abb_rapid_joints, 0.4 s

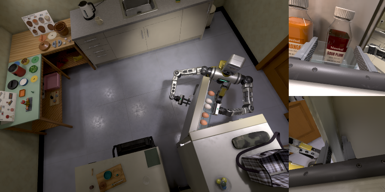R joints 46 70 -53 83 -20 82 -96, 421 -269 83, -2 99 -14, 100 3 0, 25. L joints 81 17 -57 81 -52 41 -45, 495 -123 322, 1 -100 0, -100 -1 0, 86. Torso joints 222. Base. Camera 1038 -346 1795, -29 -24 -93, -36 92 -13
T_ROB_R: MoveAbsJ [45.7,70.5,-53.1,82.7,-20.2,82.1,-96.2], vmax, fine, tool0;
T_ROB_R: g_MoveTo 24.9;
T_ROB_L: MoveAbsJ [81.4,16.8,-57.3,80.6,-52.0,41.4,-44.7], vmax, fine, tool0;
T_ROB_L: g_MoveTo 86.0;
Set_torso [222.4];
Set_base [0.0,0.0,0.0];

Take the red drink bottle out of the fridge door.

T_ROB_R: MoveAbsJ [45.8,70.9,-53.1,83.4,-20.8,82.7,-96.4], vmax, fine, tool0;
T_ROB_R: g_MoveTo 0.2;
T_ROB_L: MoveAbsJ [82.9,11.1,-59.3,76.8,-54.0,38.6,-44.2], vmax, fine, tool0;
Set_base [0.1,0.0,0.0];
